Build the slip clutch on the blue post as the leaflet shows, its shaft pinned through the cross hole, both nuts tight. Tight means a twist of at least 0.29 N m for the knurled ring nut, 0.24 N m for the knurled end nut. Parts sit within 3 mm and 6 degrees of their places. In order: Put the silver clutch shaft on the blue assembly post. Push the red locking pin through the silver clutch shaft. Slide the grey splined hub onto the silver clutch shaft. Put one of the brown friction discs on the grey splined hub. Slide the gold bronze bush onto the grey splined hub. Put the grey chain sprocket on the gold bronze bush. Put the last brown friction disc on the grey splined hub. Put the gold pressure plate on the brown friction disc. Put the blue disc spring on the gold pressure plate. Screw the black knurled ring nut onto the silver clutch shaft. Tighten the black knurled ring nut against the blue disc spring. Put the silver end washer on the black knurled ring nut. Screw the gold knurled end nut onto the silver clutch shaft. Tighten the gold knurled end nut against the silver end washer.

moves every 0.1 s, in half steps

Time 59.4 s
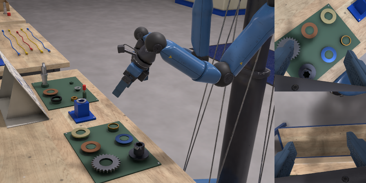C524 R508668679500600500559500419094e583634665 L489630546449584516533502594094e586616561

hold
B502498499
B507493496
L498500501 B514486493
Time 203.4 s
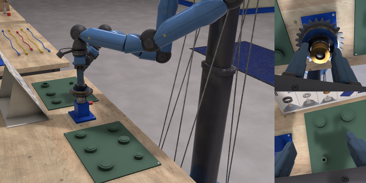C524 R428653666442576470455501589094e537635680 L439653618500600500484500599044e517596602

hold
L502500499500450500500
L502502499500400500500
L502502499500384500500
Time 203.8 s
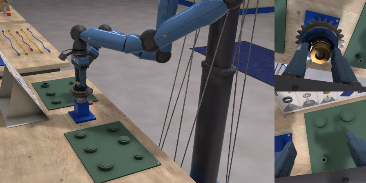C524 R428653666442576470455501589094e537635680 L439654618500600500440500580044e518596602

L502500499500384500500
L500498500500384500500
L501498502500384500500
L501500502500384500500
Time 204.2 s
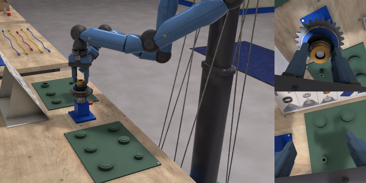C524 R428653666442576470455501589094e537635680 L439653618500600500401500514044e518597602

L502500499500384500500
L502500499500384500500
L500500500500382500500
L500500500500384500500
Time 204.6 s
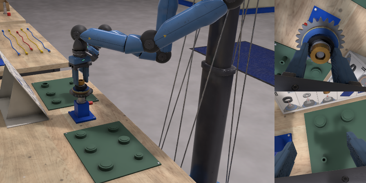C524 R428653666442576470455501589094e537635680 L439654618500600500436500423044e518597602

L500498500500384500500
L500498500500384500500
L500498500500384500500
L502500499500384500500
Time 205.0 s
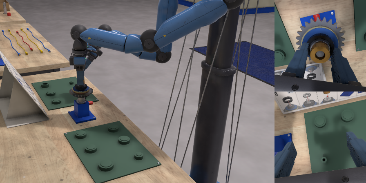C524 R428653666442576470455501589094e537635680 L439653618500600500519500402044e518596602

L502500499500384500500
L500500500500384500500
L500498500500384500500
L500498500501384502500
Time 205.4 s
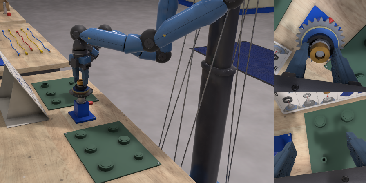C524 R428653666442576470455501589094e537635680 L439653618500600500589500454044e518596602

L500500500501384502500
L500500500500384500500
L500500500500382500500
L500500500500382500500
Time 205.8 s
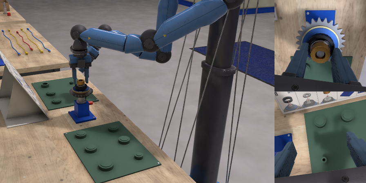C524 R428653666442576470455501589094e537635680 L439654618500600500595500530044e518596602

L500500500500386500460
L500498500501402502460
L503498501501422502460
L503500501500454500462
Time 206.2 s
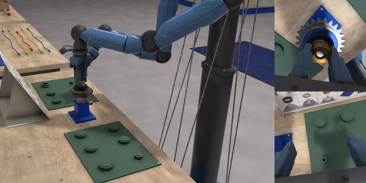C524 R428653666442576470455501589094e537635680 L439653618499600500545500589033e518597602

L500500500
hold
hold
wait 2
L500500500500550500500
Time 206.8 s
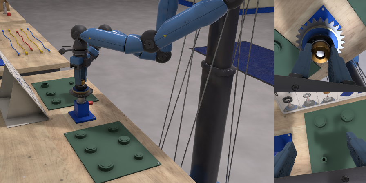C524 R428653666442576470455501589094e537635680 L439653618500600500543500590032e518597602

L500500500500598500500
L500500500500614500500
L500500500500616500500
L500500500500616500500
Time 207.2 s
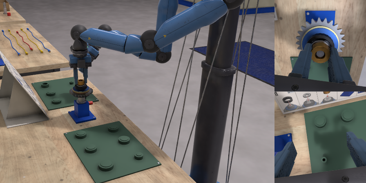C524 R428653666442576470455501589094e537635680 L439654618500600500598500520032e518597602

L500500500500618500500
L500500500500618500500
L502500499500616500500
L502500499500616500500
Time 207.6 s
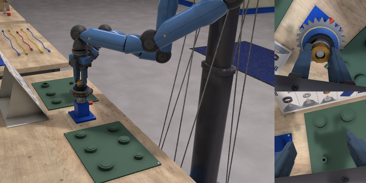C524 R428653666442576470455501589094e537635680 L439654618500600501583500444032e518597601

L502500499498616501500
L502500499498616501500
L502500499500616500500
L500500500500616500500
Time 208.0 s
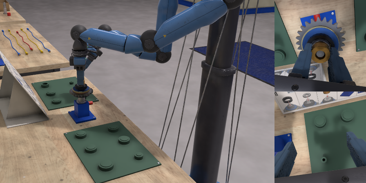C524 R428653666442576470455501589094e537635680 L439654618500600500497500400032e518597602

L500500500500618500500
L502500499500618500500
L502500499500616500500
L502500499500616500500
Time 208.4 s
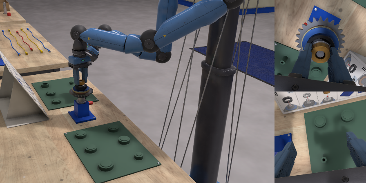C524 R428653666442576470455501589094e537635680 L439654618500600500420500440032e518597602

L502500499500616500500
L502500499500616500500
L502500499500616500500
L500500500500616500500
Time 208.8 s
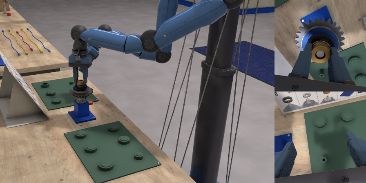C524 R428653666442576470455501589094e537635680 L439654618500600500403500525032e518597602

L500500500500616500500
L502500499500616500500
L501500497500614500512
L499500498500600500500
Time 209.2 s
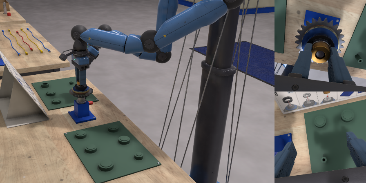C524 R428653666442576470455501589094e537635680 L439654618500600500448500586032e518597602

L500500500500580500500
L500498500500546500500
L500498500
L500498500500502500500
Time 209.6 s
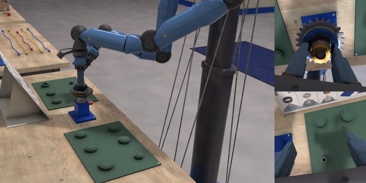C524 R428653666442576470455501589094e537635680 L439654618500600500484500599044e518597602

hold
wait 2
L500500500500454500500
L500500500500408500500
L500500500500394500500
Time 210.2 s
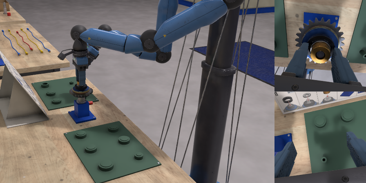C524 R428653666442576470455501589094e537635680 L439654618500600500451500587044e518597602

L500500500500392500500
L500500500500392500500
L500500500500394500500
L500500500500392500500
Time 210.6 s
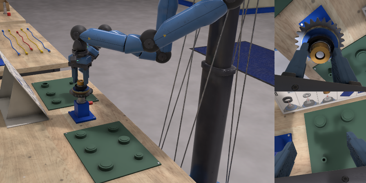C524 R428653666442576470455501589094e537635680 L439654618500600500403500524044e518596602

L500500500500392500500
L502498499500392500500
L503498501500392500500
L501500502500394500500
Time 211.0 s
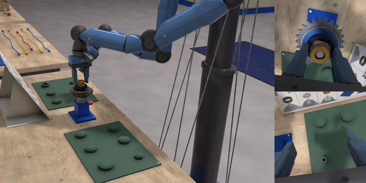C524 R428653666442576470455501589094e537635680 L439654618500600500417500444044e518597602

L500500500500394500500
L500500500500392500500
L500500500500392500500
L500498500500392500500
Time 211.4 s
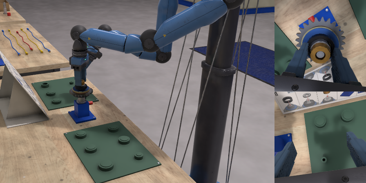C524 R428653666442576470455501589094e537635680 L439654618500600500486500401044e518596602

L502498499500394500500
L502500499500394500500
L500500500500392500500
L500500500500392500500
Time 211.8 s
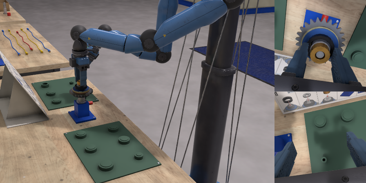C524 R428653666442576470455501589094e537635680 L439654618500600500555500416044e517596602

L500500500500392500500
L500500500500392500500
L500498500501396502460
L500498500501406502460
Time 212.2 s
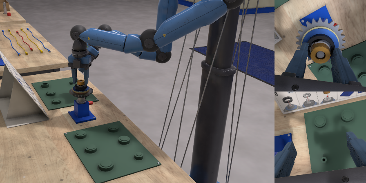C524 R428653666442576470455501589094e537635680 L439654618500600500600500493044e518596602

L502500499500422500460
L500500500500454500500
L500500500500486500466
L500500500500498500500
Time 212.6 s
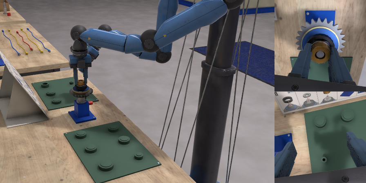C524 R428653666442576470455501589094e537635680 L439654618500600500595500531033e518596602

hold
hold
hold
L500500500500546500500
L500500500500592500500
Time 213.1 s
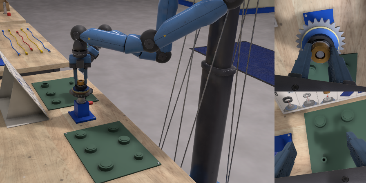C524 R428653666442576470455501589094e537635680 L439654618500600500600500507033e518596602

L500500500500606500500
L500500500500606500500
L500500500500606500500
L500500500500606500500
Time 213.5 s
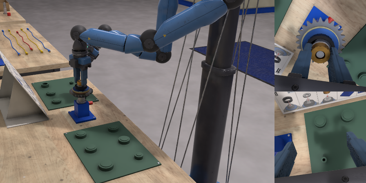C524 R428653666442576470455501589094e537635680 L439654618500600500580500440033e518596602

L500498500500606500500
L500498500500606500500
L500498500500606500500
L500498500500608500500
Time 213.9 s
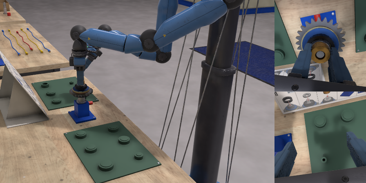C524 R428653666442576470455501589094e537635680 L439654618500600500511500401033e517596602

L500498500500608500500
L502498499500606500500
L502498499500606500500
L500498500500602500500
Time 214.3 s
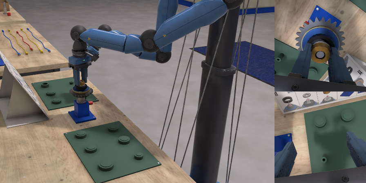C524 R427653666442576470455501589094e537635680 L439654618500600500427500431033e518596602

L500498500500584500500
L502498499500564500500
L500498500500554500500
L500498500500550500500
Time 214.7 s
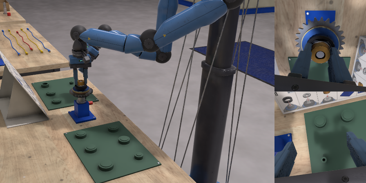C524 R428653666442576470455501589094e537635680 L439654618500600500403500474033e517596602

L500498500500550500500
L500498500500552500500
L500498500500552500500
L500498500500552500500
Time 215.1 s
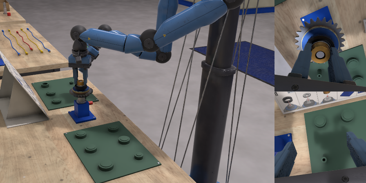C524 R428653666442576470455501589094e537635680 L439654618500600500401500514033e517596602

L502498499500552500500
L502498499500550500500
L500498500500552500500
L500498500500550500500
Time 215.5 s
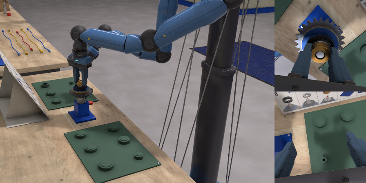C524 R428653666442576470455501589094e537635680 L439654618500600500414500550033e518596602

L500498500500538500500
L500498500500526500500
L500500500500498500500
hold
